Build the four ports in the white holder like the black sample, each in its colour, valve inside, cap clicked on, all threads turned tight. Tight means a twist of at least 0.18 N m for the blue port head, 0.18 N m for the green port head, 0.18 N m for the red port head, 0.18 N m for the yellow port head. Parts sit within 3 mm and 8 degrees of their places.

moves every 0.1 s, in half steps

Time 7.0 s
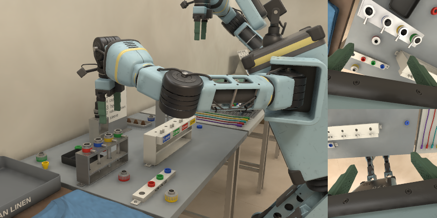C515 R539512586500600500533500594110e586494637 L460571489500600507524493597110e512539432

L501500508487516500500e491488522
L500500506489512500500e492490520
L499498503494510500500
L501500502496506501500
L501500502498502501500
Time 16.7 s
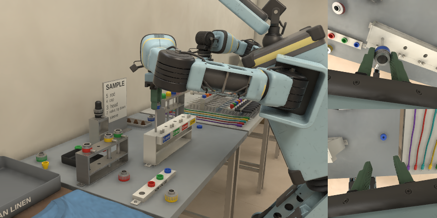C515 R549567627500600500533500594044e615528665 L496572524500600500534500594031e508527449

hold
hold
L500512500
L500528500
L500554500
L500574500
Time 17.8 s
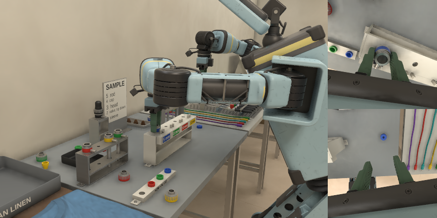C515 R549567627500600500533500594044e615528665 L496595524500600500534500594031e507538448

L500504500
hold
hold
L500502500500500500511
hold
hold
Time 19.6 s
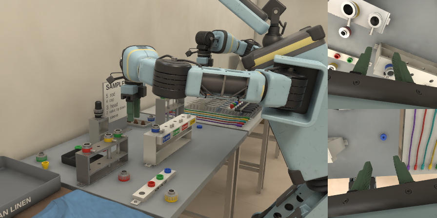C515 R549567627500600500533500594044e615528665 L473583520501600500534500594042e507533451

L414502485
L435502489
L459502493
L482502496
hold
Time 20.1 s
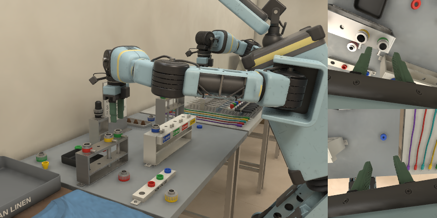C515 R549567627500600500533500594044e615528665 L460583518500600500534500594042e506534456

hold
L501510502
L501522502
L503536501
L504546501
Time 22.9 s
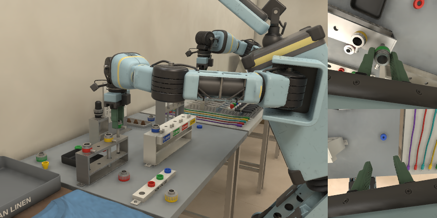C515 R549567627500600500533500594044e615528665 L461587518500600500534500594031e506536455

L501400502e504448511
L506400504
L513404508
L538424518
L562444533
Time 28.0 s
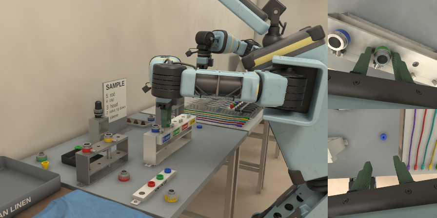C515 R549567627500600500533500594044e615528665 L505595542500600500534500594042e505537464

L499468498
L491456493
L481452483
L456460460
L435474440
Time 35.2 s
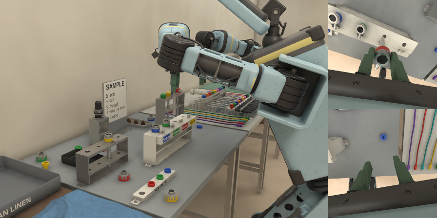C515 R549567627500600500533500594044e615528665 L515564559500600500534500594031e510519482

L510530509
L500518500
hold
L500500500
hold
L500502500
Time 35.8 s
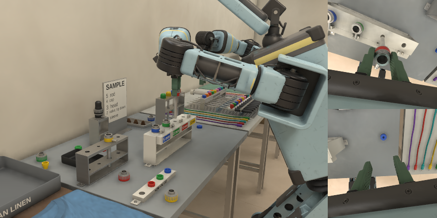C515 R549567627500600500533500594044e615528665 L515567559500600500534500594031e510521483

L498508501
L500516500
L500516500
L500510500
L500508500
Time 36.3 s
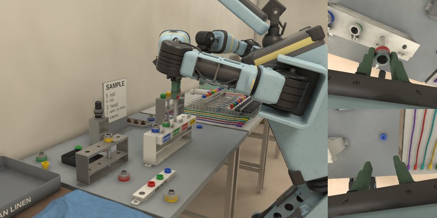C515 R549567627500600500533500594044e615528665 L515570559500600500534500594031e509523483

L500508500e501498502
L500508500e501498502
L500504500e500498500
hold
hold
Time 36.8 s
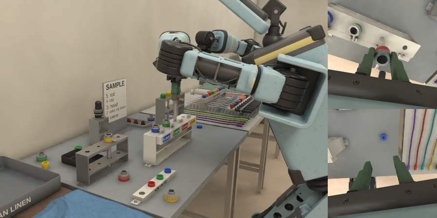C515 R549567627500600500533500594044e615528665 L515572559500600500534500594031e509523483

hold
hold
L500512500
L500528500
L500554500
L500574500
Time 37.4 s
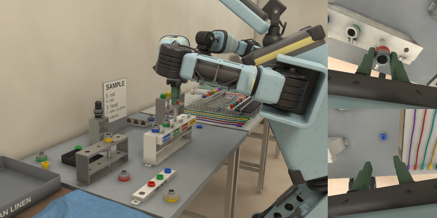C515 R549567627500600500533500594044e615528665 L515578559500600500534500594031e509526483

L500578500
L500566500e496530501
L502548499
L502532499
L500516500
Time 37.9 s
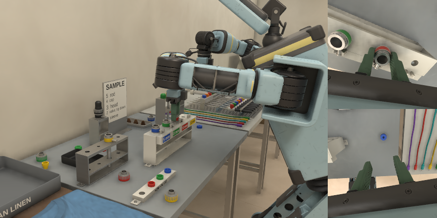C515 R549567627500600500533500594044e615528665 L515594559500600500534500594031e508534483

hold
L500500500
hold
L500500500500500500511
hold
hold
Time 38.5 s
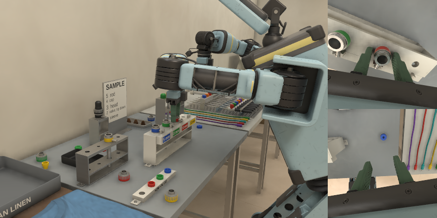C515 R549567627500600500533500594044e615528665 L515595559500600500534500594042e507535483

hold
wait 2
L500488500
L499472498
L494456496
L485450488
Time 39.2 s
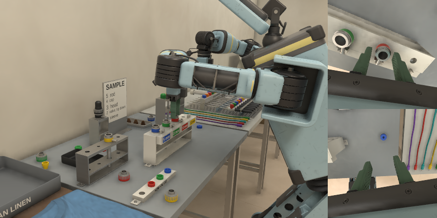C515 R549567627500600500533500594044e615528665 L515589559500600500534500594042e508532482

L463458468
L442472448e493486445
L426486435e493492439
L424492433e495498438
L424498433e497506442
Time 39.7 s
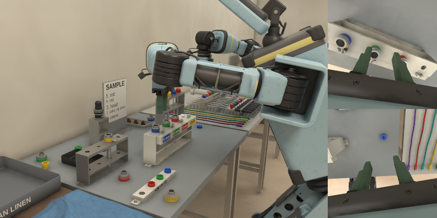C515 R549567627500600500533500594044e615528665 L499582545500600500534499594042e506529469

L423502432e499506443
L423502432e501504449
L421500430e502506453
L423502432e502506463
L423502432e503502467
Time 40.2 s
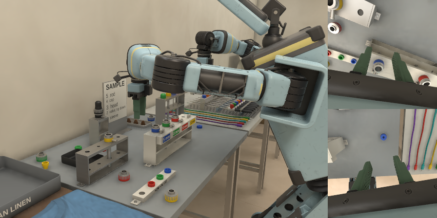C515 R549567627500600500533500594044e615528665 L478583527500600500534500594042e507531455

L421502432
L424502433
L427500437
L433502441
L451502458
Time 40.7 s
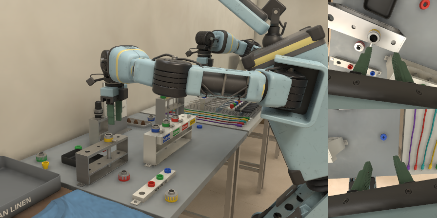C515 R549567627500600500533500594044e615528665 L458583509500600500534500594042e507532450

L470500475
L485498488
hold
hold
hold
L501510502
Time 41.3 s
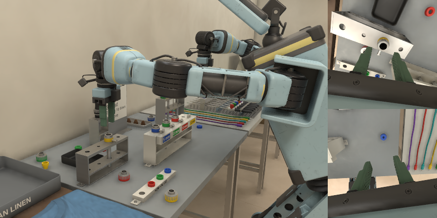C515 R549567627500600500533500594044e615528665 L454583506500600500534500594042e507533450

L503522501
L503538501
L503548501e501516496
L503550501
L500542500
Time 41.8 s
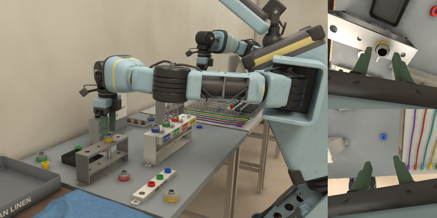C515 R549567627500600500533500594044e615528665 L455593506500600500534500594042e507537449

L500534500
L500522500
L500512500
hold
hold
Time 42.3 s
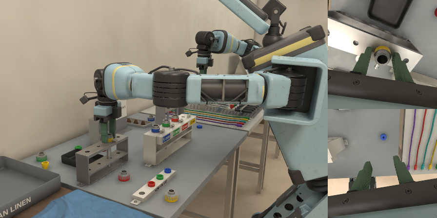C515 R549567627500600500533500594044e615528665 L455598506500600500534500594042e507539449

L501500502500500500483
hold
L500500500
hold
hold
L500500500500500500493
L500500500500500500504
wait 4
L500486500
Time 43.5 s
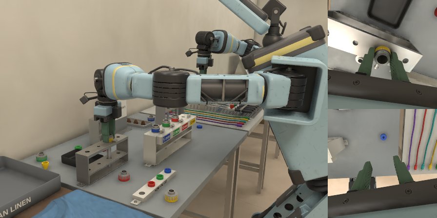C515 R549567627500600500533500594044e615528665 L455598506500600500534500594031e507540450

L500468500
L500438500
L500416500e501460504
L500400500e503450508
L501398502e503452514
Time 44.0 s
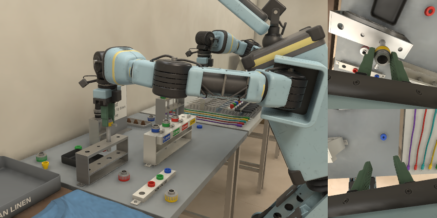C515 R549567627500600500533500594044e615528665 L455581506500600500534500594031e507532450

L505402507e503452516
L516416516
L536434536
L557452559
L569470571
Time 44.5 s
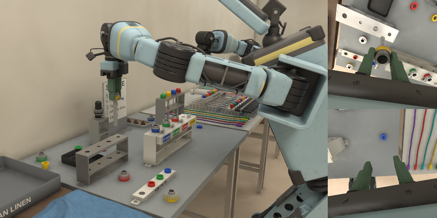C515 R549567627500600500533500594044e615528665 L462560513500600500534500594031e508522454

L573480574e501484527
L574488574e502480531
L575492575
L575496575
L575498575
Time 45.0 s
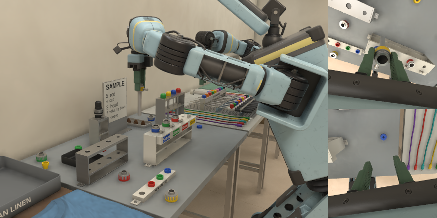C515 R549567627500600500533500594044e615528665 L482557534500600500534500594031e509518463

L575500575
L575502575e507488555
L575504575e510486558
L575504575
L573506576
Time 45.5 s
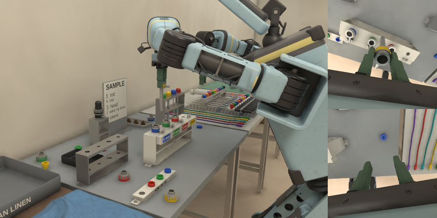C515 R549567627500600500533500594044e615528665 L502558554500600500534500594031e511516479

L573506576
L573510576
L572516572e526494567
L562524561e523500560
L545528544
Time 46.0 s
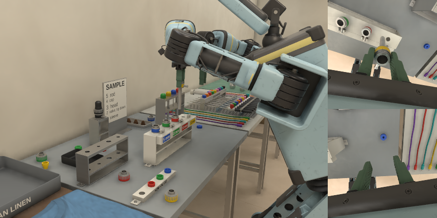C515 R549567627500600500533500594044e615528665 L521561574500600500534500594031e516515497

L526532525
L507528508
L500516500
hold
L500500500
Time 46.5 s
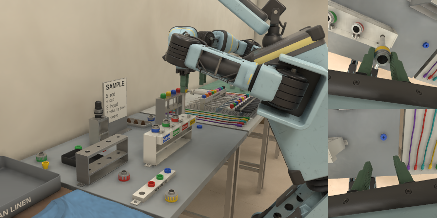C515 R549567627500600500533500594044e615528665 L524567577500600500534500594031e517518500

hold
L500502500
L500508500500498500500
L502516499
L499516498500498500500
L499512498
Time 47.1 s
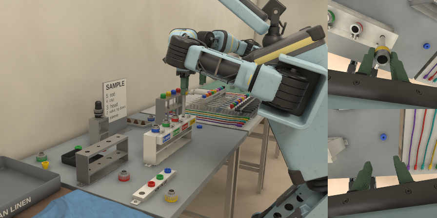C515 R549567627500600500533500594044e615528665 L525570577500600500533500594031e516520500

L500510500
L500508500
L500506500
L500504500
hold
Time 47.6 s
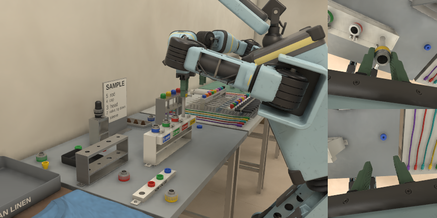C515 R549567627500600500533500594044e615528665 L525572577501600500532500595031e516521500

hold
L500500500
hold
L500502500
L500512500
L500528500
L500552500
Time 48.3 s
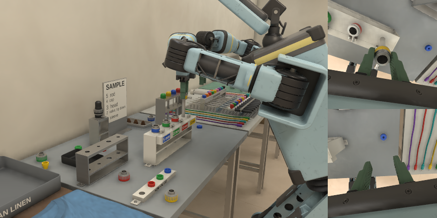C515 R549567627500600500533500594044e615528665 L525575577501600500533500595031e515523500

L500572500e494528500
L500576500
L500568500
L502550499
L500532500
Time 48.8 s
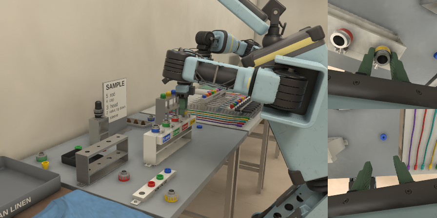C515 R549567627500600500533500594044e615528665 L525593577501600500533500595031e514531501

L500514500
hold
hold
L500500500500500500511
hold
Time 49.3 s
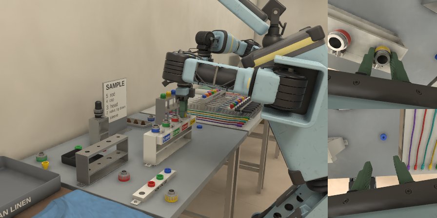C515 R549567627500600500533500594044e615528665 L525595577501600500532500595038e514532501

hold
hold
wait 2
L500486500
L499470498500500500495
L497450491
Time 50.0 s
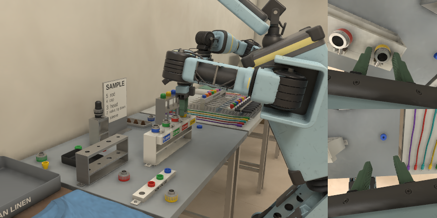C515 R549567627500600500533500594044e615528665 L525592577500600500532500595041e514531500

L496438476500502500500
L489446445500504500500e485462444
L484466417500506500500
L478484400
L478498395497504499500
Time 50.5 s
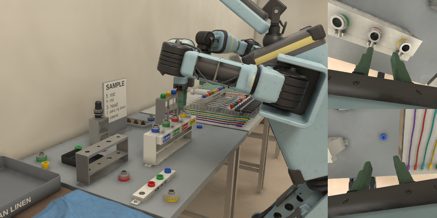C515 R549567627500600500533500594044e615528665 L521580560500600501535499593037e509524483

L478506395497506499500
L478510395500506500500e490504393
L478514395500504500500
L480516395499504498500
L479520397497506499500
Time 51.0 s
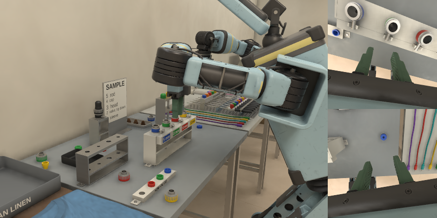C515 R549567627500600500533500594044e615528665 L515583532500600501540499592037e507527455

L479524397498506501500
L480530399500506500500e526516400
L480536401
L480546405499504498500
L483558415497506499500
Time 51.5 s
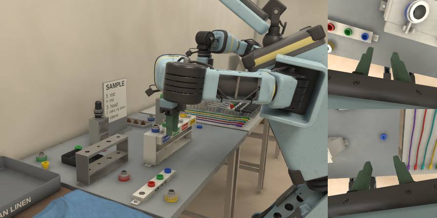C515 R549567627500600500533500594044e615528665 L510592505500600501544499590037e515533427

L484570431498506501500
L488574449
L494562470500502500500
L498542488500502500500
L499520498
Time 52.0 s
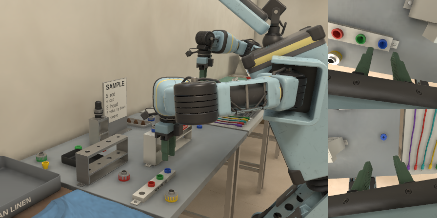C515 R549567627500600500533500594044e615528665 L507609493501600500547500588037e520541418

hold
hold
hold
L500510500
L501522502e497502503
L501538502
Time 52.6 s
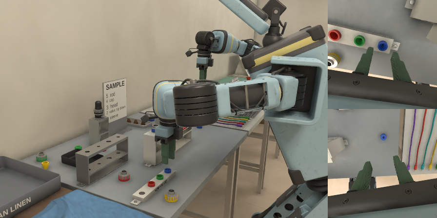C515 R549567627500600500533500594044e615528665 L507612493500600500547500588037e520542418

L498548501
L498542501
L500528500
L500514500
hold
